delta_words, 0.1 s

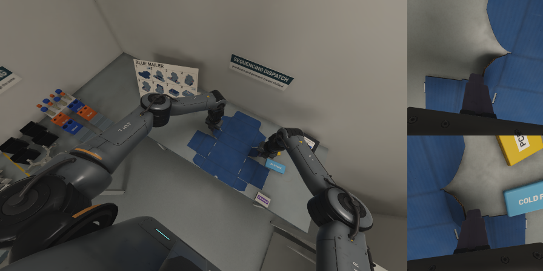R 346 805 213, 1 100 0, 86 0 -52, 0. L 62 806 383, -1 100 0, 86 1 -52, 0. Base. Camera 1668, 0 92 39, 100 0 0

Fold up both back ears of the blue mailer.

R left 33 up 3 away 18 tipaway 1 ccw 1 tipleft 3 L right 31 up 3 near 20 tipnear 1 tipright 3 B500500500
